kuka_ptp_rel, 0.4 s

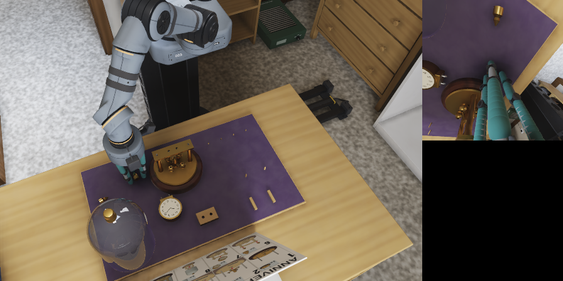R joints -8 60 43 95 -13 48 -39, 463 -296 26, 0 -1 -100, -42 -91 1, 34. Torso joints 730. Base. Camera 1005 -293 975, -49 23 -84, 41 91 0

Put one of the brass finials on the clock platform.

GRIP(17.6)
